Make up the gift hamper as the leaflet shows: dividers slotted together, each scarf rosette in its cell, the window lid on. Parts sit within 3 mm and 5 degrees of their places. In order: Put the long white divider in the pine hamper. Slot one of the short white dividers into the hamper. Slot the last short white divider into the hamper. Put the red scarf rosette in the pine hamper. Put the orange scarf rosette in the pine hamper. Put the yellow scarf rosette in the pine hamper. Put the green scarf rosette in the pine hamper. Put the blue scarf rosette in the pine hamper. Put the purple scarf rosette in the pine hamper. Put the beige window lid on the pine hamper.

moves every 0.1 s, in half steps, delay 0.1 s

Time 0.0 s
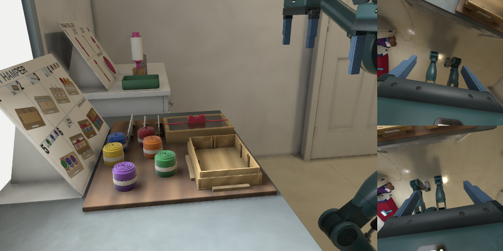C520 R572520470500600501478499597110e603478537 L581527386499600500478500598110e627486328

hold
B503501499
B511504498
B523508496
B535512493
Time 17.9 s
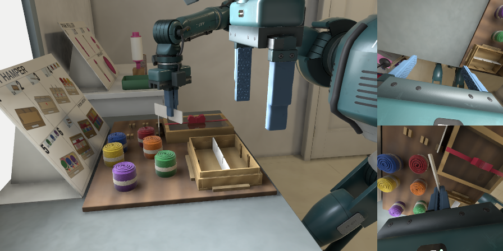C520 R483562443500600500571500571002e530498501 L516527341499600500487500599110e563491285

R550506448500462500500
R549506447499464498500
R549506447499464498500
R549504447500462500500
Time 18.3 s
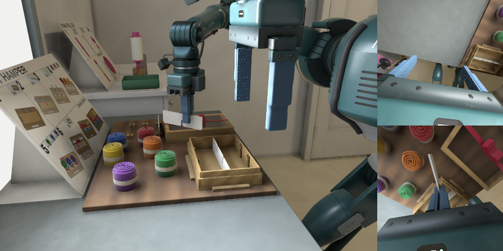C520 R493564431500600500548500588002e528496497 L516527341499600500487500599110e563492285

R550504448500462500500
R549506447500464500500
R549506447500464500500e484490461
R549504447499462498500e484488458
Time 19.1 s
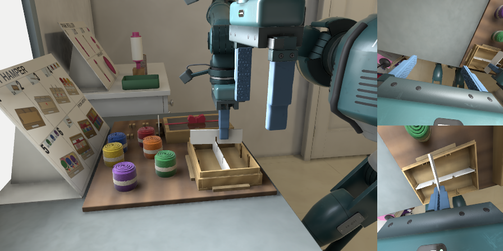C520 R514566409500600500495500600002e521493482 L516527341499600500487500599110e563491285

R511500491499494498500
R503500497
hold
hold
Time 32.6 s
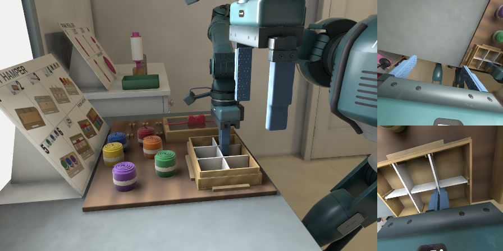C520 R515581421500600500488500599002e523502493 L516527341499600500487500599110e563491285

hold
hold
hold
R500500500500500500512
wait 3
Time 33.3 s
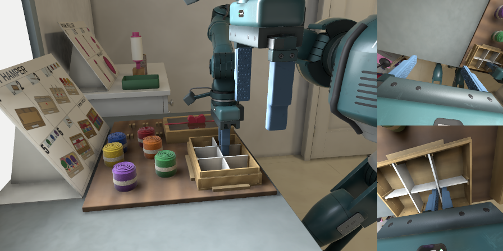C520 R515581421500600500488500599014e523502493 L516527341499600500487500599110e563492285

hold
R500488500
R498470501
R497442503
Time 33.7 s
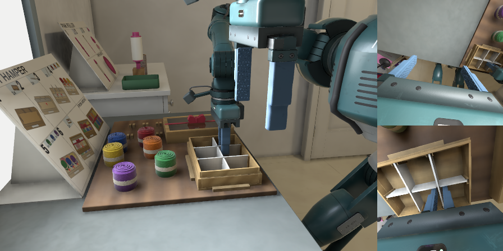C520 R515579421500600500488500599014e523502493 L516527341499600500487500599110e563491285

R493420504
R469420516501498502500
R440440531500496500540e520484523
R418470543500494500540e514500522
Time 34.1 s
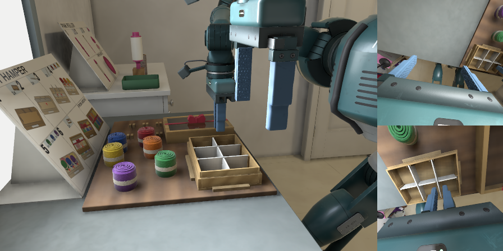C520 R510564424500600500487500599015e526497496 L516527341499600500487500599110e563491285

R409494548500492500540e506512516
R406508550500492500540
R404512552500494500500
R404512552501494502500
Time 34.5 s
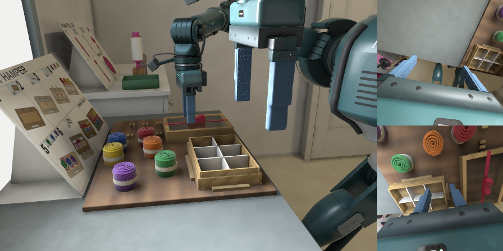C520 R491562434500600500481501598051e528498500 L516527341499600500487500599110e563492285

R405510549501494502500
R409510548501494502500
R416510544501494502500
R432508535500494503500
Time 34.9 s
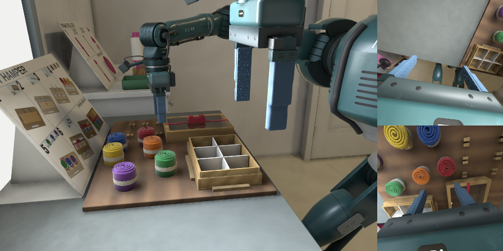C520 R471564445501600500477500597069e525503498 L516527341499600500487500599110e563492285

R456504523
R477502510
R491502502
Re500492497
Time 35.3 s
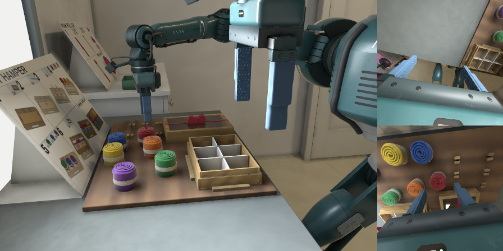C520 R463565449500600500475500597069e523505495 L516527341499600500487500599110e563492285

hold
hold
hold
R499510496
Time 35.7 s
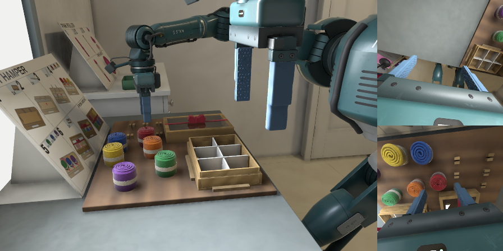C520 R462565449499600500475500597069e523504495 L516527341499600500487500599110e563491285

R498522491
R498536491
R498542494
R499536498
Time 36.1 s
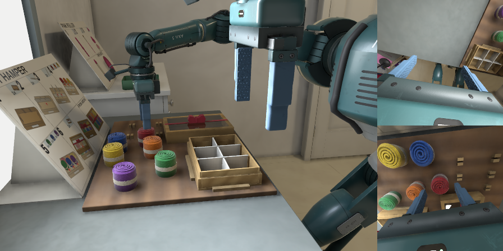C520 R462571448500600500475500597069e522506494 L516527341499600500487500599110e563491285

R500526500500500500475
R500514500
hold
hold
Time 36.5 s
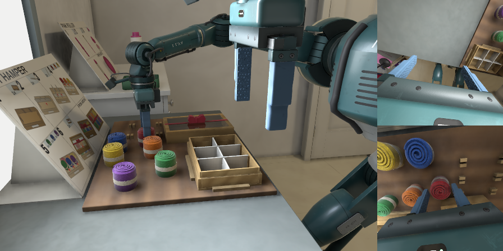C520 R462575448500600500475500597051e521509493 L516527341499600500487500599110e563491285

R500500500
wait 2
R500482500500500500490
R500462500
R502434499
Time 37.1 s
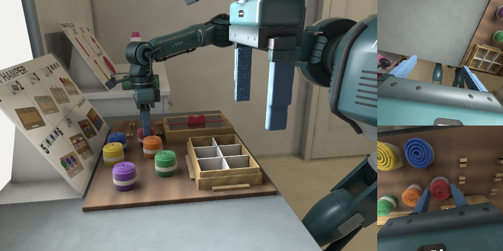C520 R462574448500600500475500597049e521508493 L516527341499600500487500599110e563491285

R506416495500496500500
R523418475502490499500
R542436450502482499500e506464489
R556464433500476500500e504472489
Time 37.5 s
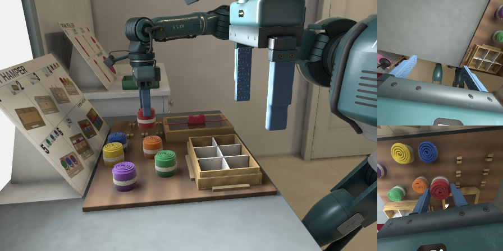C520 R464559446500600500472500596049e523502493 L516527341499600500487500599110e563491285

R566492424500472500500e499482487
R569506421499470498500e494490481
R568508420499470498500
R566508421500472500500
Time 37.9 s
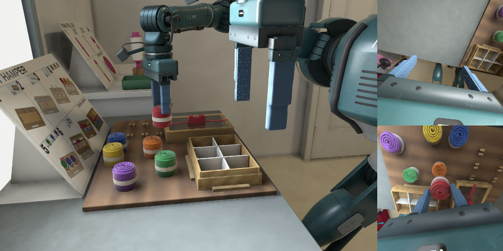C520 R477555430500600500453499588049e523498490 L516527341499600500487500599110e563491285

R568508420500472500500
R569508421499470498500
R569508421499470498500e486490451
R563506426500474500500
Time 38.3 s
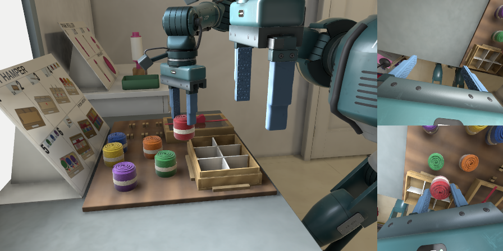C520 R492556412500600500435500576049e520497482 L516527341499600500487500599110e563491285

R556506433500476500500
R543506449499482498500
R528504468499488498500
R514500485
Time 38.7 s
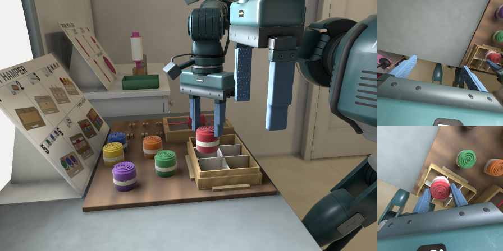C520 R504558398500600500423500564049e517495472 L516527341499600500487500599110e563491285

R505500496500498500500
hold
R498500501
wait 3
R499514498
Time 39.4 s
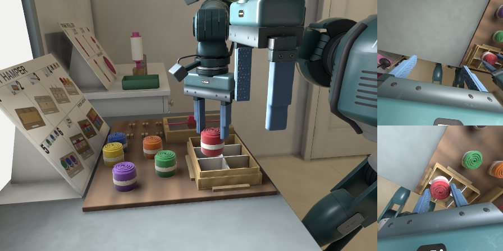C520 R506558397500600500421500561049e517495471 L516527341499600500487500599110e563491285

R497532497
R499550498
R500558500e493518495
R500552500e493518495
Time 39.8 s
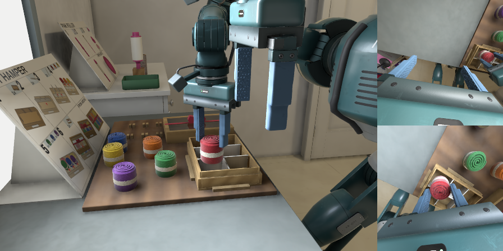C520 R505564396500600500421500561049e516498470 L516527341499600500487500599110e563491285

R499538498e495516497
R500528500
R500518500
R500508500
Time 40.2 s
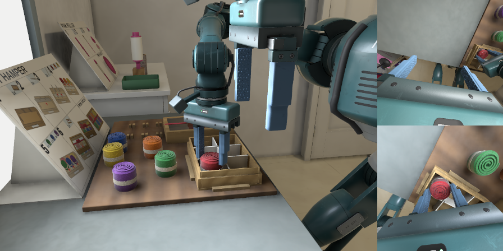C520 R505574396500600500421500561049e515502469 L516527341499600500487500599110e563492285

R500502500500500500511
hold
hold
hold
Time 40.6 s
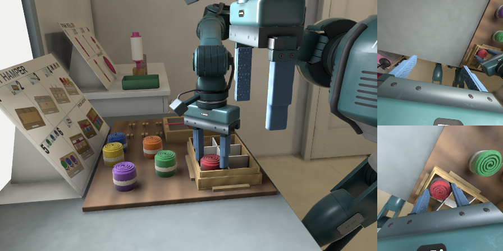C520 R505575396500600500421500561058e515502469 L516527341499600500487500599110e563492285

hold
hold
R500484500
R498464501
R489442509500504500500
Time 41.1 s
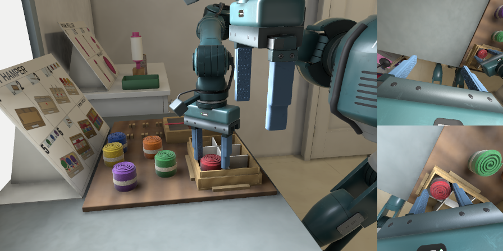C520 R505573396500600500421500561060e515502469 L516527341499600500487500599110e563492285

R477432523500508500508
R455454542500514500500
R435484559500520500500
R426504567500522500500e507508539
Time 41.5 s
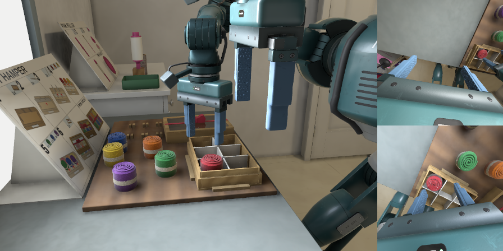C520 R500561401500600500425500566068e517498474 L516527341499600500487500599110e563492285

R424508569500522500500e509508537
R424510569500524500500
R424512569501524502500
R427512566501522502500
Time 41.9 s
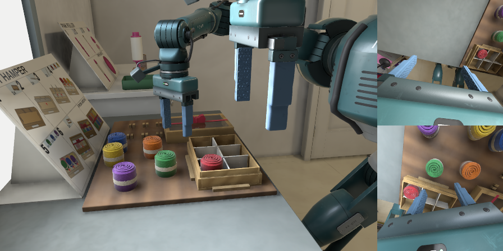C520 R484563416500600500437501578068e519500482 L516527341499600500487500599110e563492285

R437510558500518500500
R453506544500514500500
R470504526501510502500
R486502512
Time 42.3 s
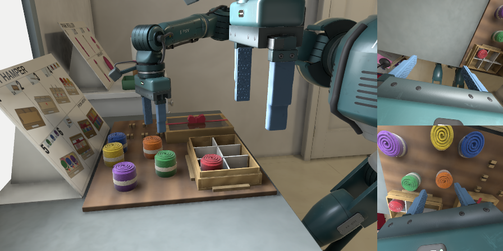C520 R470565428501600500449501586068e519503486 L516527341499600500487500599110e563492285

hold
R500500500500500500500
hold
hold
R500512500
